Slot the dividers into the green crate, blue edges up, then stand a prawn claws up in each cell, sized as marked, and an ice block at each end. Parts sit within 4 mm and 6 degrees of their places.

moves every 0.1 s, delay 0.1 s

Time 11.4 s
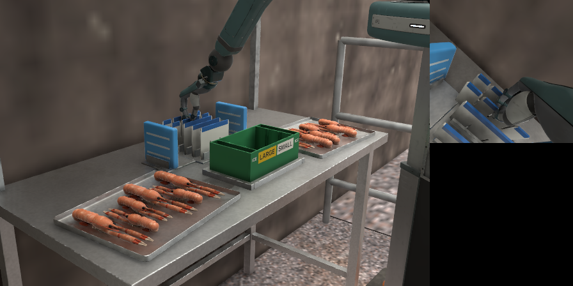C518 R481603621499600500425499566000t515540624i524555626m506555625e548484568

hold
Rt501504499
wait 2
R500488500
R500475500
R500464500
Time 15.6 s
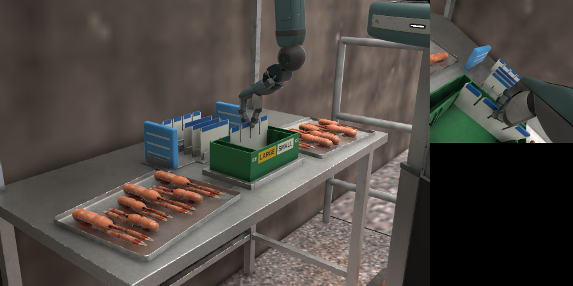C518 R526598582496600501426497568000t515540624i524554626m506555625e550460566

R500516500
R500510500
R500505500
R501502500
Rm500499500
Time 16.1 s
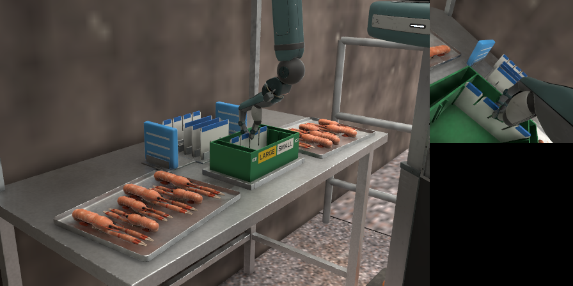C518 R526604582496600501426497568000t515540624i524554626m506555625e549464567

hold
R500500500
hold
hold
hold
R500500500
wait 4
Rt500502500i500499500m500499500
Rt500499500i500501500m500501500
Rt500498500i500502500m500503500
Rt500496500i500504500m500505500
Rt500493500i500507500m500506500
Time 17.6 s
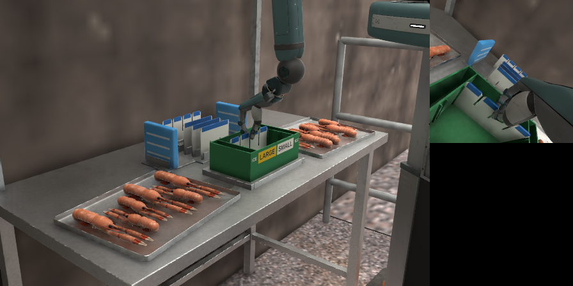C518 R526604582496600501426497568004t515538624i524556626m506558625e549464567

Ri500505500m500503500
Rt500497500
Rt500499500
R500496500
R501489500
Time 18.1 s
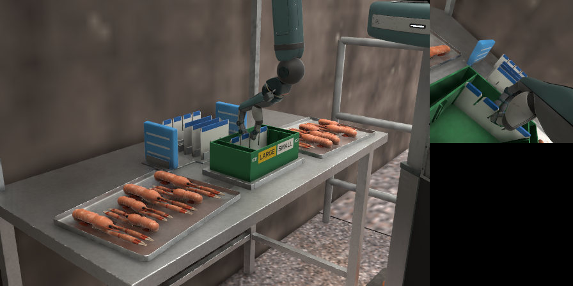C518 R526603582496600501426497568014t515532625i524561626m506561625e550464567

R501482500
R500477500
R500478500
R500483500
R500489500
